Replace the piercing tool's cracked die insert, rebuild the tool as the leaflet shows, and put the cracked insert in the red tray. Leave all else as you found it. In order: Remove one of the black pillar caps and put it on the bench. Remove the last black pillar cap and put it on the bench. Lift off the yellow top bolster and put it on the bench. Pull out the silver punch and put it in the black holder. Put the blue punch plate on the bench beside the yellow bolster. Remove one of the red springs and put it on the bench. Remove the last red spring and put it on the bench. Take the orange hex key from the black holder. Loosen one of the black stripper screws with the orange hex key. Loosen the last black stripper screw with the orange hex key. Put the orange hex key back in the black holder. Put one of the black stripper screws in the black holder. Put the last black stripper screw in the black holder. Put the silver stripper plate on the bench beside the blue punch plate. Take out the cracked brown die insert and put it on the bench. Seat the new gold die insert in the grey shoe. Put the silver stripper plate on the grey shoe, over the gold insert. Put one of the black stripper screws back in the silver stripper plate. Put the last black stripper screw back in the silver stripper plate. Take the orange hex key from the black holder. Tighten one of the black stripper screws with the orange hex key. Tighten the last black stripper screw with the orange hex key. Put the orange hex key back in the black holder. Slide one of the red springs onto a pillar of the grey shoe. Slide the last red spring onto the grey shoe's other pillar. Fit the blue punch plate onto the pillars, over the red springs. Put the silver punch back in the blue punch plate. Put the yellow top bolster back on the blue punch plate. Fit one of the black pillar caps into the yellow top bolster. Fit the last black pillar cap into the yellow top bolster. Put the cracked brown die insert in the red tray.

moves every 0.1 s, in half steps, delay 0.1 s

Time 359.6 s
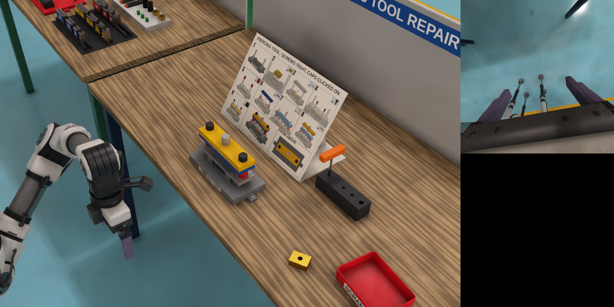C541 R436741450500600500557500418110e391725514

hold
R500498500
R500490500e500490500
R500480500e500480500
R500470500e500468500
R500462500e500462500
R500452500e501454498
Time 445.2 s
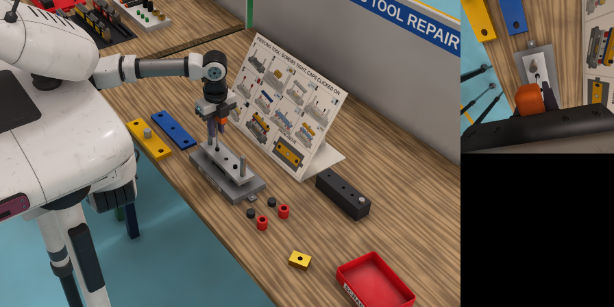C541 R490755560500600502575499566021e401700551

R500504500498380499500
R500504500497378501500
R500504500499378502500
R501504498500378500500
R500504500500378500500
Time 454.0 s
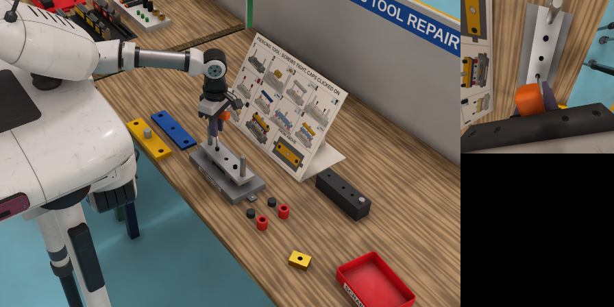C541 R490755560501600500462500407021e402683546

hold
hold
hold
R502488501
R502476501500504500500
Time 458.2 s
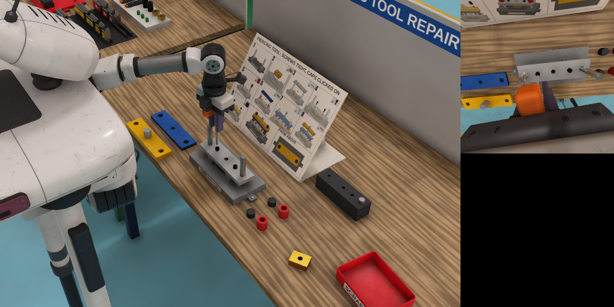C541 R489751560501600501566500425021e400703551

R500520500
R500516500500494500500
R500510500500466500500
R498504499500432500500
R499504497500402500500
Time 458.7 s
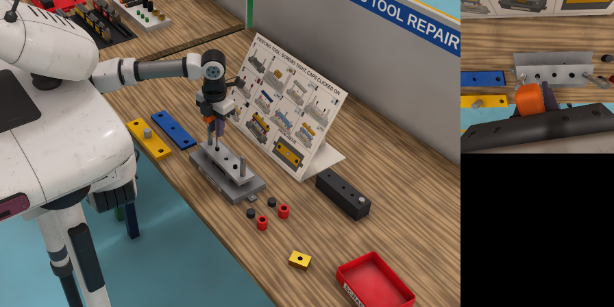C541 R489755560501600502581500442021e400704551

R501504498500386500500
R501504498498380499500
R500504500498380499500
R500504500498378499500
R501504498498378499500
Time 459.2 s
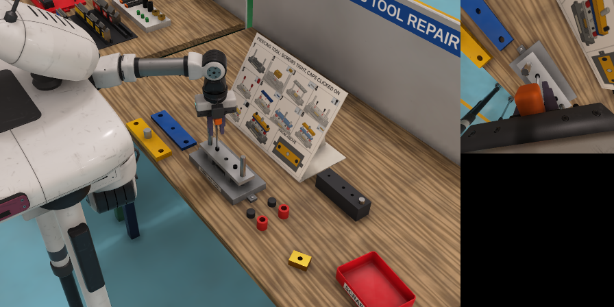C541 R489755560500600502592499539021e400698550

R501504498500378500500
R503504499498380499500
R503504499498380499500
R503504499498378499500
R503504499500378500500
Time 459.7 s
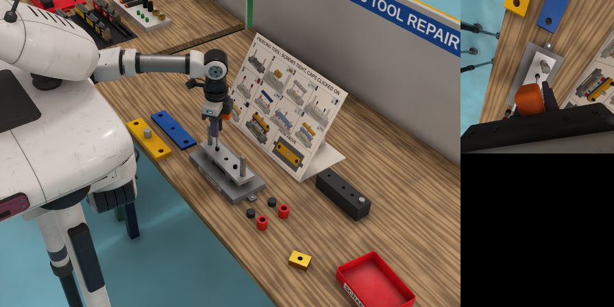C541 R490755560499600500511500599021e402692549

R502504501498380499500
R502504501498380499500
R502504501498378499500e502482494
R502504501500378500500e497504501
R502504501500378500500
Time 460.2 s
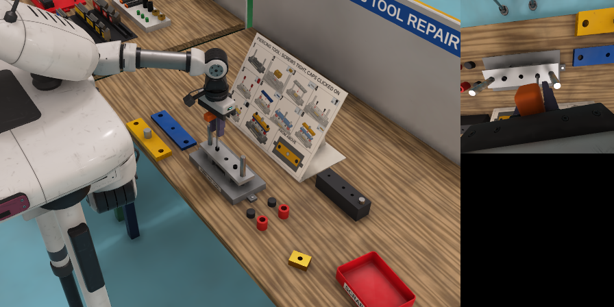C541 R490755560499600499426500567021e402686547

R500504500501378498500e497498498
R500504500501378498500e494508501
R502504501498380499500
R502504501498380499500e496510502
R500504500498378499500e496506499
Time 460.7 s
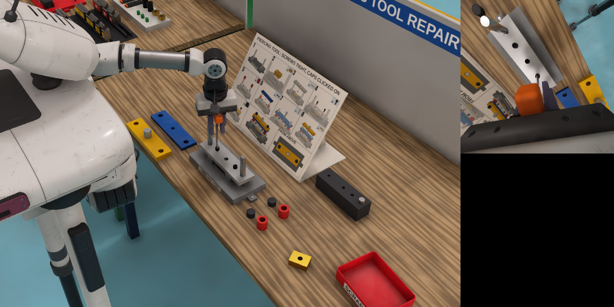C541 R490755560501600499409500459021e401687547

R500504500501380498500
R500504500498390499500
R500504500500408500500
R500504500500444500500e502488497
R500504500500476500500
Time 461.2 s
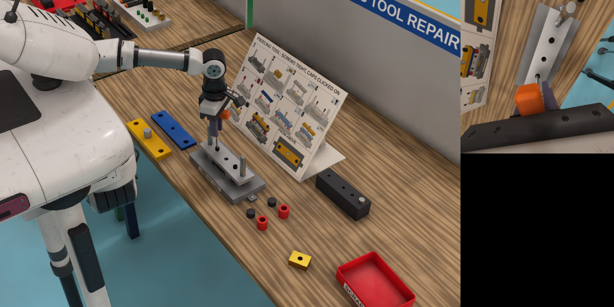C541 R489755560501600500467501405021e401683546

hold
hold
R500488500
R500476500500506500500
R503476499500534500500
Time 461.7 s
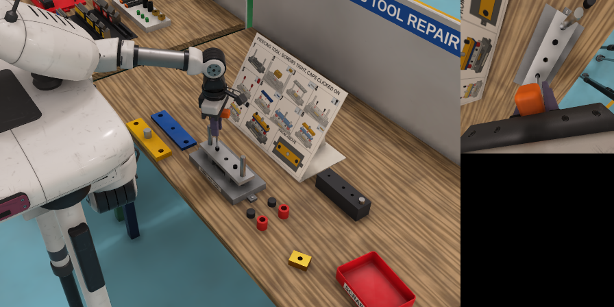C541 R489752560501600500471500404021e401682545

R503486499500568500500
R501490498500596500500
R500490500500612500500
R500490500502618501500
R500492500502620501500
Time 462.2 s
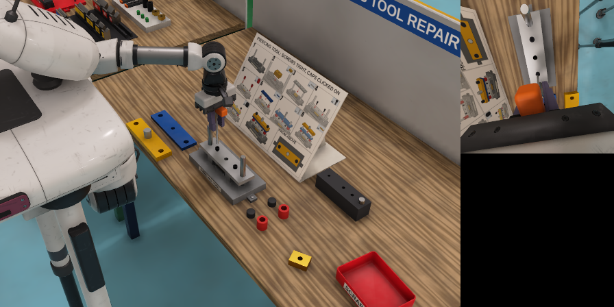C541 R490750560501600499415501447021e400686547

R501492498500620500500e504536512
R501490498500620500500
R501492498500620500500
R500494500502620501500
R498498499502620501500
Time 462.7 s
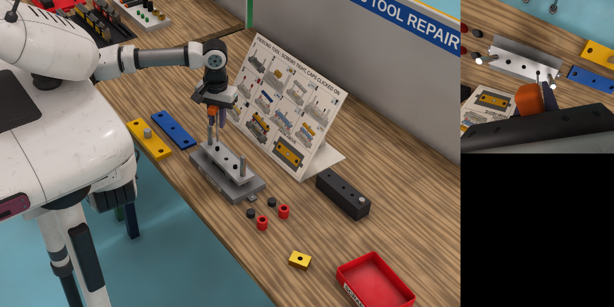C541 R490747560500600499417500556021e401695550

R499500497500620500500
R500500500500620500500
R500500500500620500500
R500500500500620500500
R498500499502620501500e500500500
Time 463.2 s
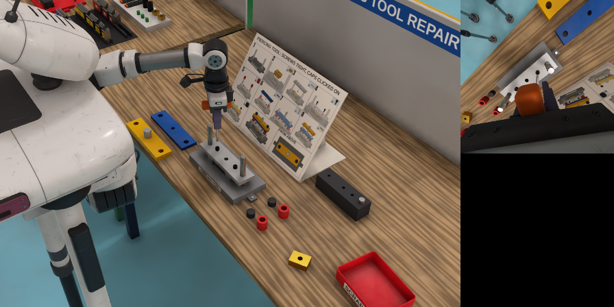C541 R490747560500600500508500600021e402702551

R498500499502618501500e497492498
R498500499502618501500
R499500502499620502500
R499500502499620502500e498498499
R499500502500620500500e498486496
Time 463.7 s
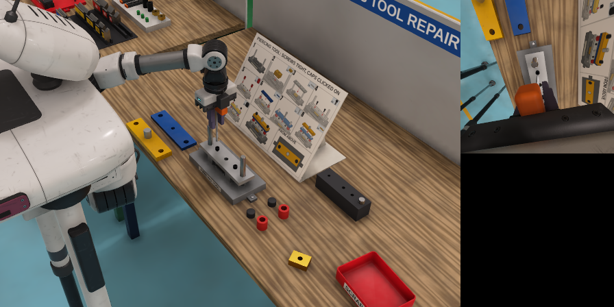C541 R490747560499600501586500551021e402702551

R500500500500620500500
R500500500500620500500
R499500502500618500500
R499500502502608501500e497494498
R500498500502592501500e496476495
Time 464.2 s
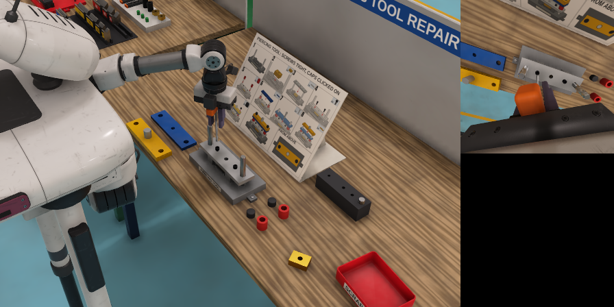C541 R489747560501600501588500452021e401704551

R500498500502556501500
R500500500500522500500
hold
hold
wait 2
R500500500500502500500
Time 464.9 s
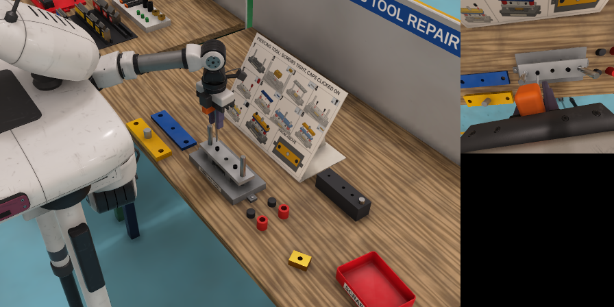C541 R489747560501600502567501426021e401701551

hold
hold
R500514500
R500528500
R500532500
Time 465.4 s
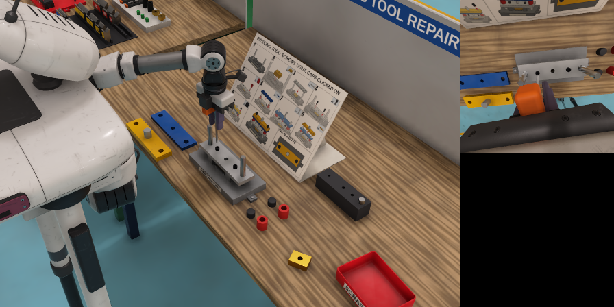C541 R489749560501600502566501425021e401702551

R500526500
R500520500
R500516500500496500500
R500510500500466500500
R500504500498430499500
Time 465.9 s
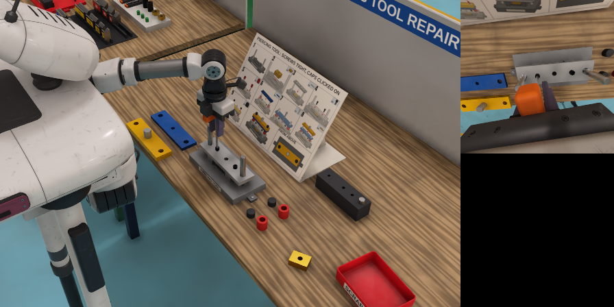C541 R489755560501600502572501431021e400705551

R500504500498402499500
R500504500498388499500
R501504498500380500500
R501504498500378500500
R501504498500378500500
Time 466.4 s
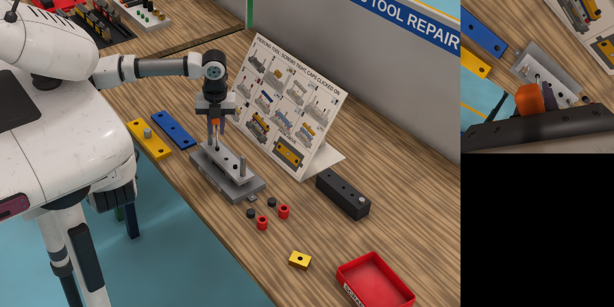C541 R489754560500600502598500519021e401699550

R500504500498380499500
R500504500498380499500
R503504499498378499500
R503504499500378500500
R503504499500378500500
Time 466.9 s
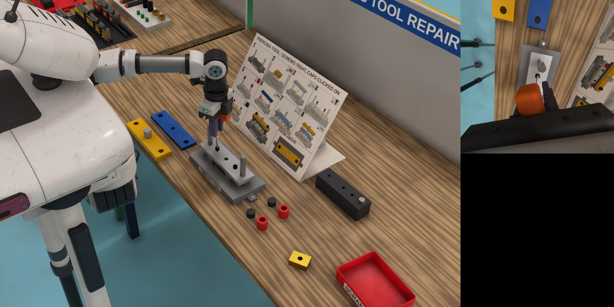C541 R490754560499600501542500591021e401694549

R503504499498380499500
R502504501498380499500
R502504501499378497500
R502504501500378500500e499482494
R502504501500378500500e499506502
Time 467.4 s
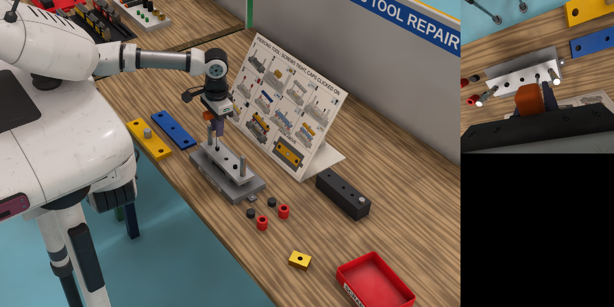C541 R490754560500600499433500575021e402686547

R502504501498378499500
R502504501499378497500e494502498
R500504500501380498500e494508501
R502504501500380500500
R502504501498378499500e494508501
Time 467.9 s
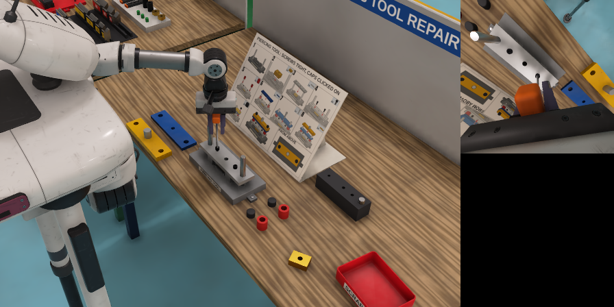C541 R490754560501600499402501479021e401686547

R500504500498378499500e496506499
R500504500498380499500
R500502500498390499500
R500502500500408500500e503476492
R500502500500444500500
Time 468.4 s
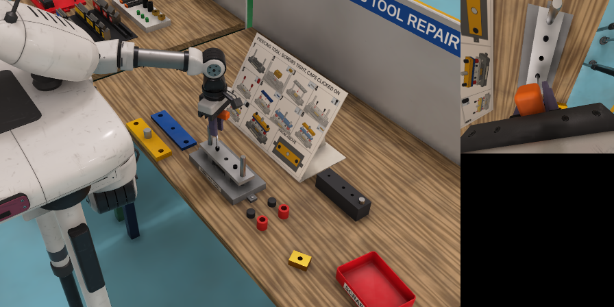C541 R490754560502600500456501410021e401684546

R500502500500478500500
hold
hold
R500488500500500500500
R501476498500506500500
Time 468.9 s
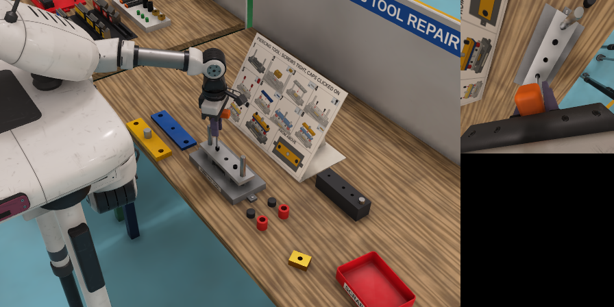C541 R489754560501600500472501404021e401683546

R503476499500536500500
R503486499500570500500
R503494495500600500500
R506494492500614500500
R508494488502622501500
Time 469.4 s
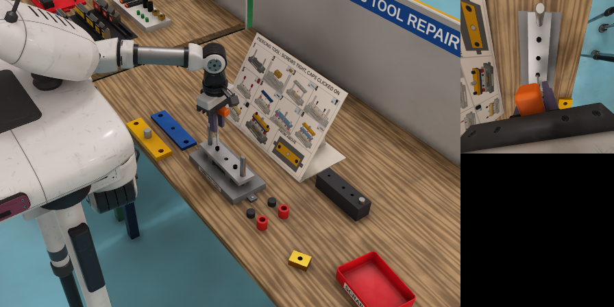C541 R490750560502600499427501432021e401685546

R509494487502622501500
R510494485500624500500
R511494484500624500500e511536515
R512496482500624500500
R514498480500622500500
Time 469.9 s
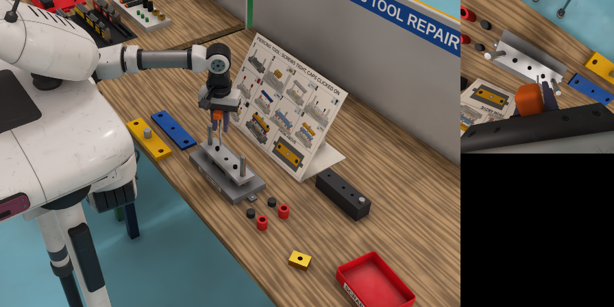C541 R493749556500600499410501543021e404694550

R513498477500622500500
R514500476500624500500
R514500476502624501500
R515500479502622501500
R513500477500622500500
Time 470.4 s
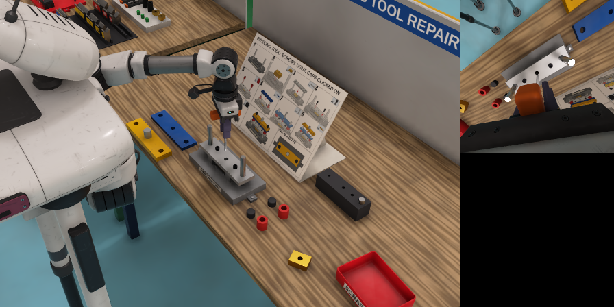C541 R497748550499600500495500600021e408700553

R513500477500624500500
R515500479500624500500e515496503
R514500480500624500500e516490501
R512500482500622500500
R511500484500622500500
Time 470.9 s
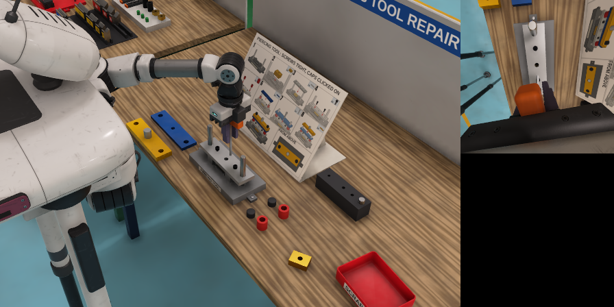C541 R500748545500600501580500560021e412701554

R510500485502624501500e511498502
R509500487502624501500e507488500
R507498490500624500500e504496501
R506500492499620502500e507518505
R503500495500610500500e505520503
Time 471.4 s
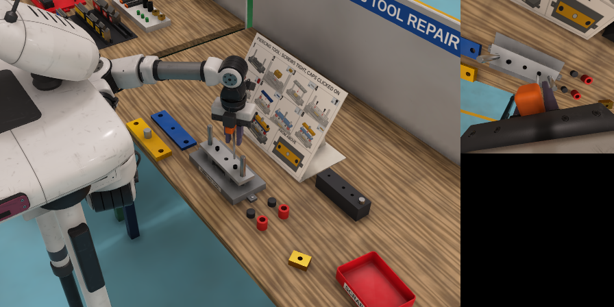C541 R502748542501600501590500457021e414702555

R502500497500594500500e497488498
R501498498500558500500
R500498500502524501500
hold
hold
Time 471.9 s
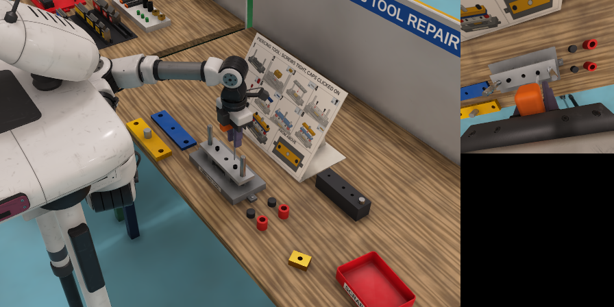C541 R503748541501600501554501416021e414702555

hold
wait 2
R501514498
R502528497500498500500
R501534498
R500528500
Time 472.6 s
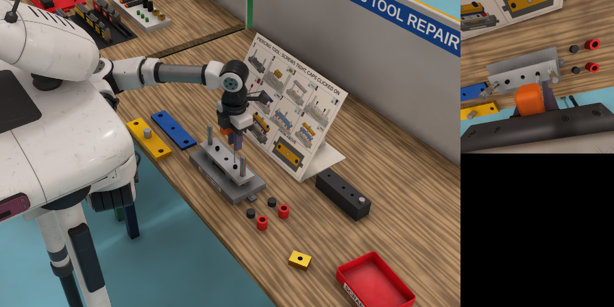C541 R503753541501600501555501416021e415704555

R500520500
R500514500
R500508500
R500506500500498500500
R500506500500486500500
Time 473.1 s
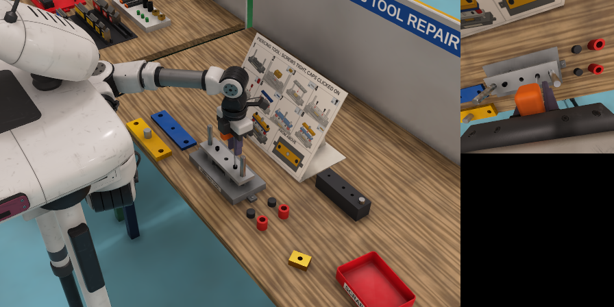C541 R503756541501600502555501416021e414705555

R500506500500472500500
R500506500498454499500
R500504500498440499500
R500504500500426500500
R501504498500414500500
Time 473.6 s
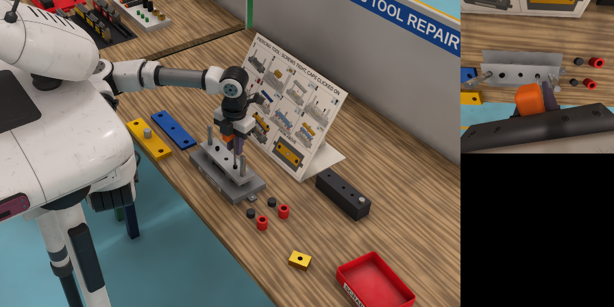C541 R503756541501600502584500446021e414703555

R501504498500400500500
R500504500498388499500
R500504500498382499500
R501504498498380499500
R501504498500380500500
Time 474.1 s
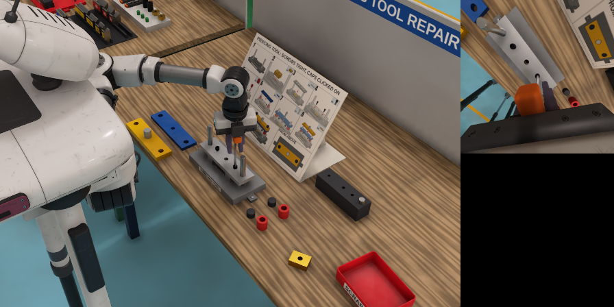C541 R503755541500600501596500528021e415698554

R501504498500380500500
R501504498498380499500
R501504498498380499500
R503504499498380499500
R503504499498380499500
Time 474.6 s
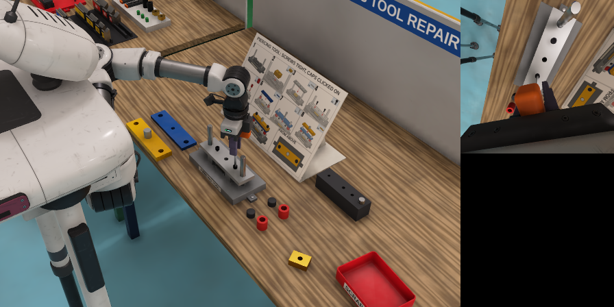C541 R503755541499600500524500597021e415691553

R503504499498380499500e500478493
R503504499498380499500e497502501
R503504499498380499500e497504501
R503504499499380497500e497496498
R501504498499380497500e494508501
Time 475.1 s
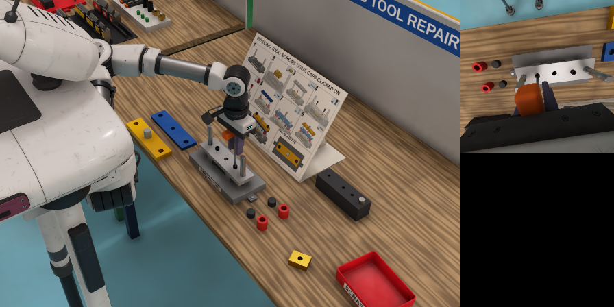C541 R503755541499600499421500562021e415686551

R502504501499380497500
R502504501498380499500e496508502
R502504501498380499500e496508502
R500504500498380499500
R500504500499382497500e494478491
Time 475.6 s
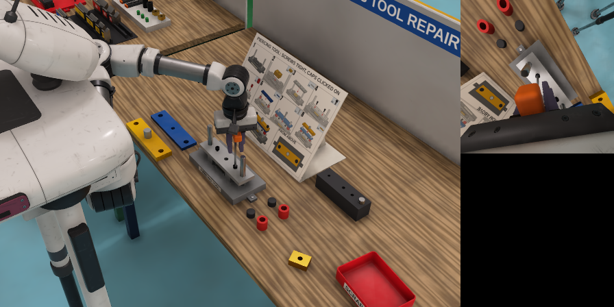C541 R503755541501600499407500463021e414686551

R500504500499390497500e496488495
R500504500500408500500e498510503
R502504501498444499500
R502504501498476499500
hold
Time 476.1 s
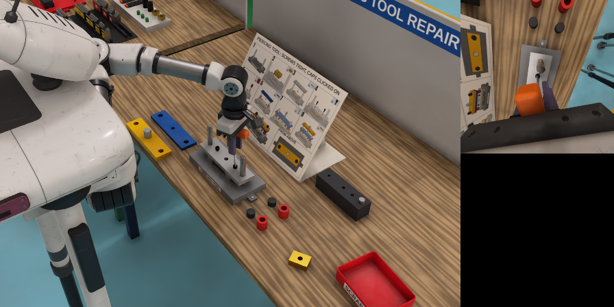C541 R503755541502600500447501415021e414686551

hold
R501490498
R501478498500506500500
R501474498500536500500
R500484500500570500500
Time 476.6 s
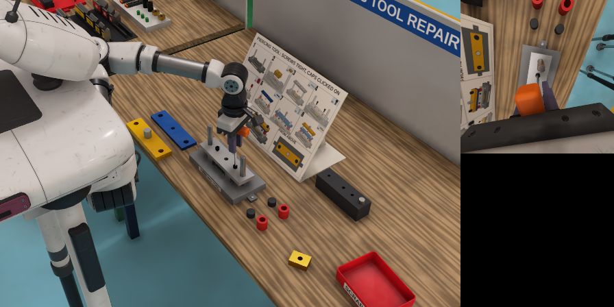C541 R503752541502600500440501420021e413685550

R500492500500596500500e499534512
R502492501500610500500
R501490498502618501500
R501490498502620501500
R501492498500620500500
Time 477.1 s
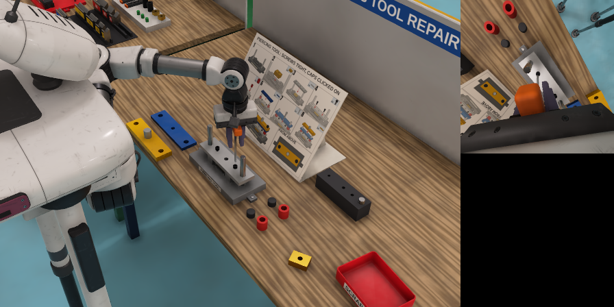C541 R503750541501600499400501502021e414692553

R500492500500620500500
R498492499500620500500
R498494499500620500500
R498498499500618500500
R500500500500618500500e507532507
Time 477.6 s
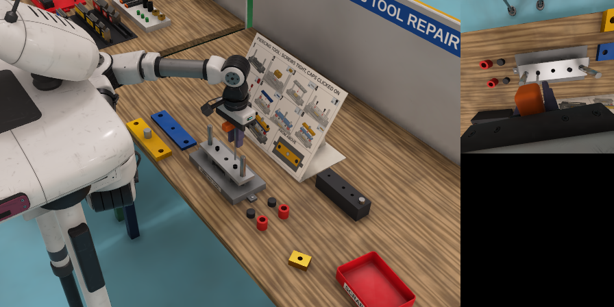C541 R503748541500600499452501588021e415700555

R500500500502620501500
R500500500502620501500e503494499
R498500499500620500500
R498500499500620500500
R498500499500620500500e498496499
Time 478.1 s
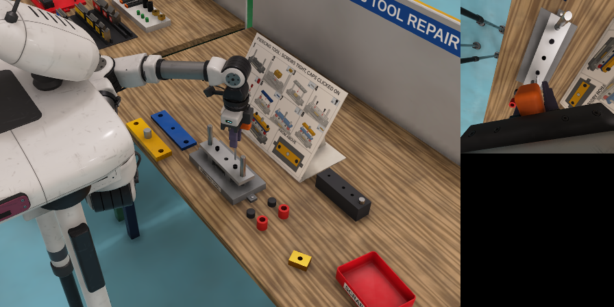C541 R503748540499600500553500585021e416703555

R500500500500620500500e497488498
R499498502500620500500
R499500502500620500500
R501500503500620500500e497492498
R500500500502620501500
